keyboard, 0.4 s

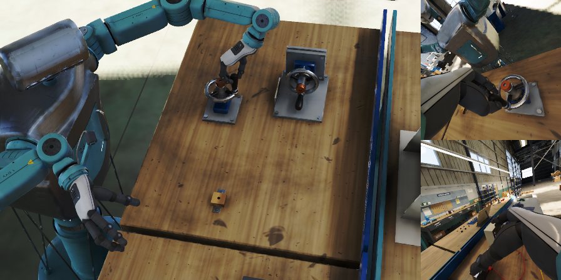R -243 1067 723, 84 49 -21, -14 -18 -97, 96, tips 15 -12 123, 21 106 124, 4 106 125. L -18 1344 1439, 0 100 -1, 92 1 39, 16, tips 17 -30 125, 25 -60 126, 6 -61 125. Base. Camera 1507, -5 75 66, 100 7 0

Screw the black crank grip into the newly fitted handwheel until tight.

L> r2 s2 e29 x15
